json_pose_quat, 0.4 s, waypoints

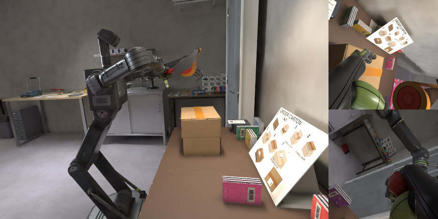R 401 68 393, 43 30 -85, -3 95 32, 62, tips 16 -36 107, 21 41 64, 6 40 65, -10 31 60, -20 30 60. L 567 157 485, -28 -96 6, -70 25 67, 96, tips 19 33 111, 21 -130 106, 4 -130 108, -13 -131 104, -32 -125 84. Base. Camera 452 -1225 528, -7 97 -23, 100 6 -7
{"right": {"position": [0.401, 0.068, 0.393], "rotation": [0.222, 0.023, 0.961, 0.163], "gripper": 0.062, "thumb": [0.016, -0.036, 0.107], "index": [0.021, 0.041, 0.064], "middle": [0.006, 0.040, 0.065], "ring": [-0.010, 0.031, 0.060], "little": [-0.020, 0.030, 0.060]}, "left": {"position": [0.567, 0.157, 0.485], "rotation": [0.700, 0.581, -0.364, 0.200], "gripper": 0.096, "thumb": [0.019, 0.033, 0.111], "index": [0.021, -0.130, 0.106], "middle": [0.004, -0.130, 0.108], "ring": [-0.013, -0.131, 0.104], "little": [-0.032, -0.125, 0.084]}, "base": [0.000, 0.000, 0.000]}

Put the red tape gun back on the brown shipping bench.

{"right": {"position": [0.401, 0.068, 0.394], "rotation": [0.228, 0.021, 0.960, 0.160], "gripper": 0.064, "thumb": [0.015, -0.036, 0.107], "index": [0.021, 0.043, 0.060], "middle": [0.006, 0.042, 0.061], "ring": [-0.011, 0.034, 0.053], "little": [-0.019, 0.031, 0.057]}, "left": {"position": [0.565, 0.146, 0.486], "thumb": [0.015, 0.033, 0.108], "index": [0.021, -0.129, 0.107], "ring": [-0.013, -0.128, 0.108], "little": [-0.030, -0.123, 0.087]}}
